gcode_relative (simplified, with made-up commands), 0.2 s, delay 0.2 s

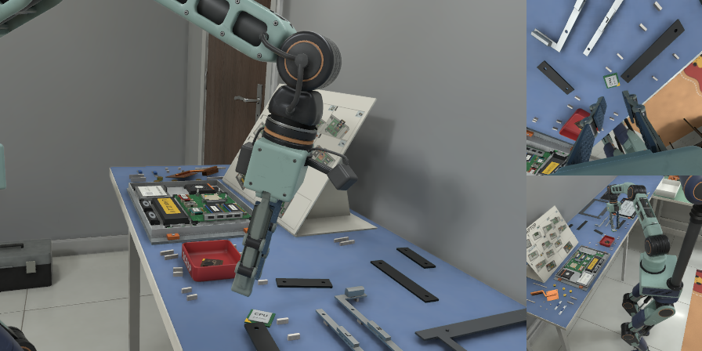R 289 -548 59, -11 17 -98, -81 -58 -1, 39. Base. Camera -89 -987 329, 65 73 -23, 76 -65 7

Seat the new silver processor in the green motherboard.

G91 G1 X-0.1 Y-0.3 Z-0.3 A-0.1 B0.2 C0.1 S38.8
